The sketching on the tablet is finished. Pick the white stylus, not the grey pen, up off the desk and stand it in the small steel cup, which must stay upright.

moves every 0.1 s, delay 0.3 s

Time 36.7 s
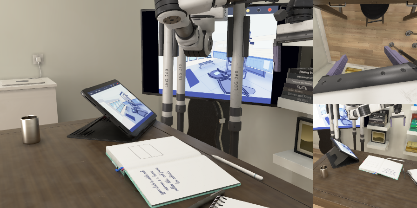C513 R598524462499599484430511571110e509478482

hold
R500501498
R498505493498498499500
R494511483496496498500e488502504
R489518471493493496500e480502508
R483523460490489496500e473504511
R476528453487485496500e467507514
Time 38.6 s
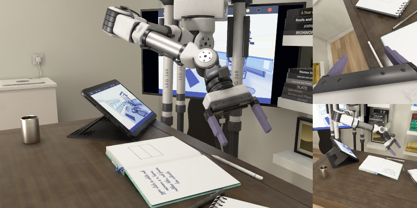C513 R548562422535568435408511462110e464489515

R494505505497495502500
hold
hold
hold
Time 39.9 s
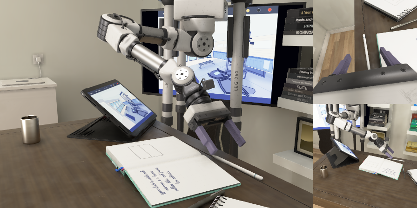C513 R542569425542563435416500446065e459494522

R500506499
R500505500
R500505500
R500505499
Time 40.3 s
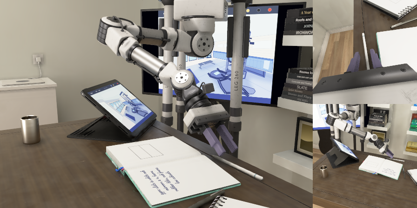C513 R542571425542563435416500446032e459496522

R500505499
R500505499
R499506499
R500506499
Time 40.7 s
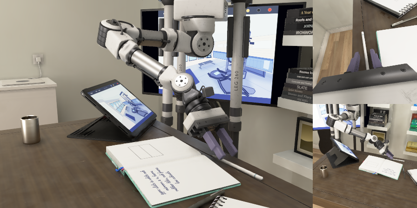C513 R542573425542563435416500446032e459499521

R500506500
R500505500e501503498
R499504500e500503500
R500503500e499503501
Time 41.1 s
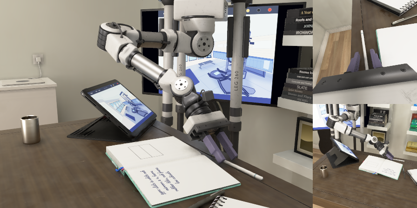C513 R542576425542563435416500446032e459501521

R500504500e499504501
R500500500
hold
hold
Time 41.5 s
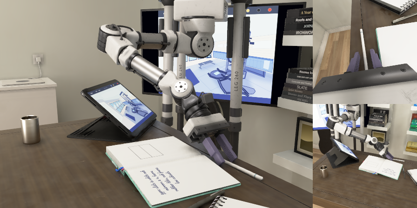C513 R542577425542563434416500446032e459503521

hold
hold
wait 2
R500500500500501500468
hold
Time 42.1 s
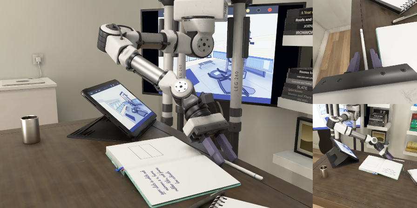C513 R542577425542563435416500446032e459502521

R501500500500500500500
R500500500
hold
hold
R500499500
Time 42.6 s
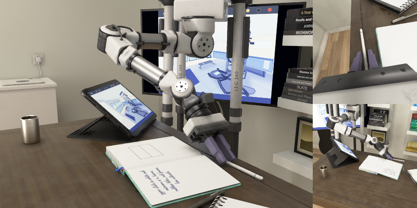C513 R542577425541563435415500447008e459503521

R500495500
R500489500
R500481500
R500476500
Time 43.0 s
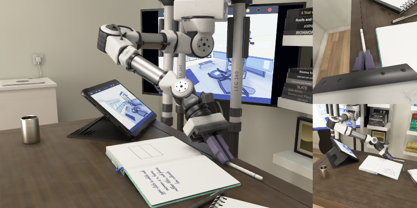C513 R542576425541563435415500447007e459502521

R501477500
R501482500
R500490500e503485500
Re502493499
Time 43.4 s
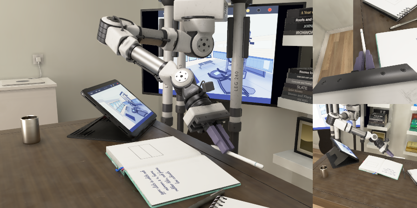C513 R542567425541563435415500447007e459493522

hold
hold
R494495501498500505500
R486490503495501509500
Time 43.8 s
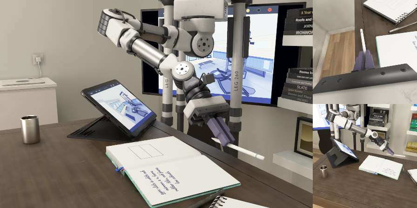C513 R542565425541563435415500447007e460490522

R477484505493502515500
R470481507492502519500
R462477509493502523500e496480523
R456476511494502525500e494486528
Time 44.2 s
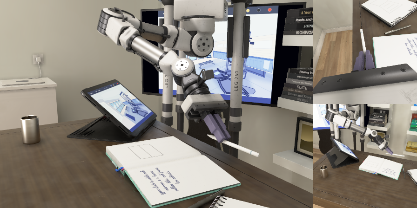C513 R537561426533564430415487448007e459487526

R451475512496502526500e493490531
R448476513498502526500e493493532
R445476514501502526500e492498532
R444477516503502526500e494498531
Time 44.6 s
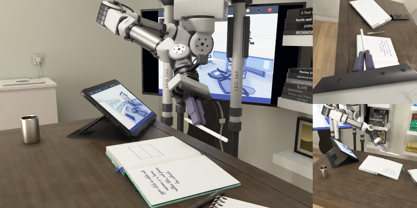C513 R516549431505565424427450453007e457481537

R443478516505502525500e495502529
R442479516507502525500e496503526
R441480517509502524500e498500524
R441481518510502523500e500496521
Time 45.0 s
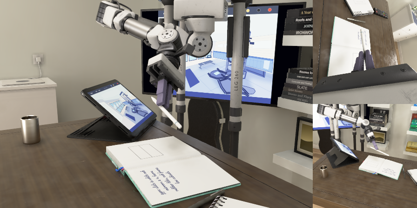C513 R496541437482565427446431452007e454480550

R442482518513502522500e500497517
R441484518515502521500e500498514
R441486519517502519500e499503512
R440487520518502518500e501498509
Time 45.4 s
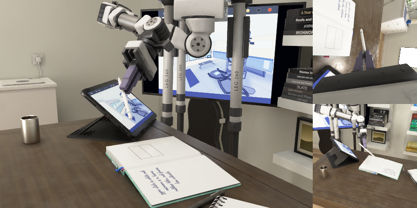C513 R471533445458566438469425442007e453479560

R442488520520501517500e501498504
R443490520522501515500e502495500
R445493520523502513500e500500496
R448495519524502511500e501497492
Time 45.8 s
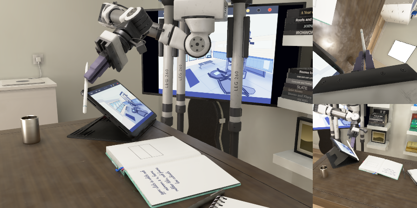C513 R446527453440567456486437424007e453479564

R452498518525501508500e500500488
R455501517526501506500e499503485
R462504515524501504500e500501483
R470506512521501502500
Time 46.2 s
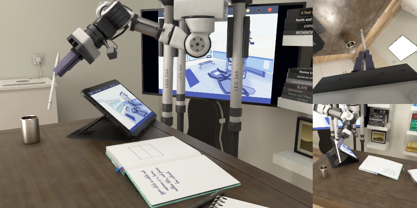C513 R422525462428568485492470405007e454478561

R480505509515501500500
R487503506510500500500
R494502503506500500500
R498501501
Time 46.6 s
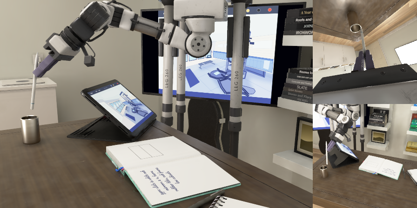C513 R410528467427568504491496400007e454478555

hold
hold
R499506503
R497514505
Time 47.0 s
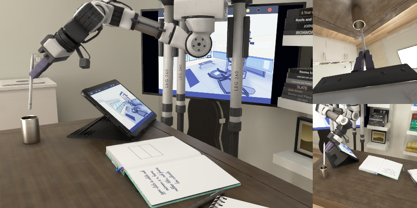C513 R409528467427568507491500400007e454478553

R496524505
R495531502
R495535501
R495534500
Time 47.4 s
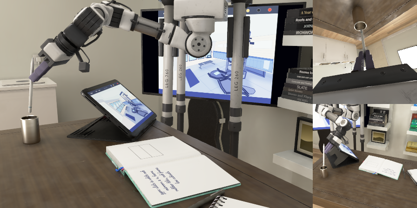C513 R408533469427568507491500400007e453480555

R496528500
R497522500
R498515500
R498509501
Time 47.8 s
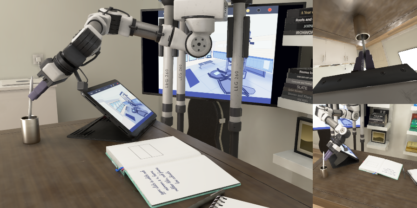C513 R406548469427568507491500400007e452487553

R499503500
R500501500
hold
hold
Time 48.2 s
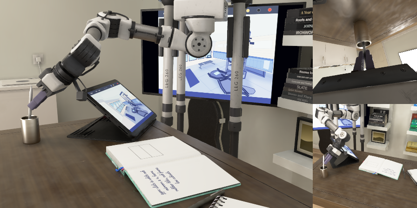C513 R405552469427568507491500400007e451489553

R500500500500500500529
hold
hold
hold
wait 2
